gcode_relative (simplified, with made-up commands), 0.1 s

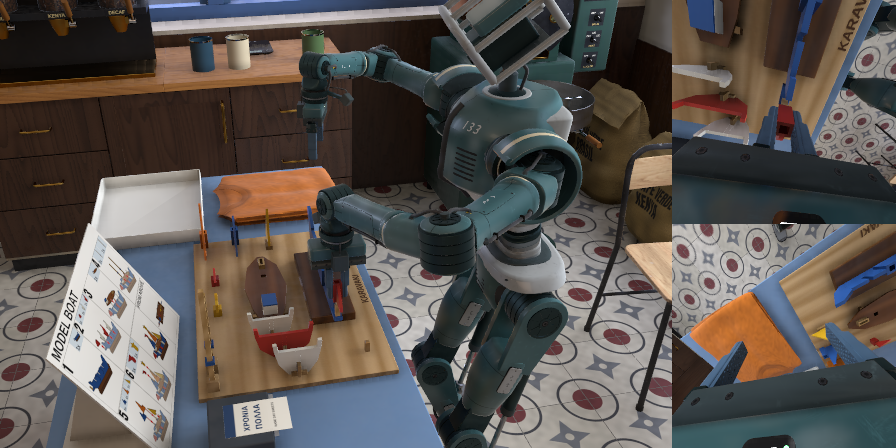R 400 -302 1115, 1 1 -100, 26 97 1, 110. L 421 167 990, 0 0 -100, -100 -4 0, 18. Base. Camera 591 1295 1809, -13 -86 -50, -99 16 -1

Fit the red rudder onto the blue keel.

T2 G91 G1 X0.0 Y-0.5 Z-2.2 A0.0 B0.0 C0.0 S0.0
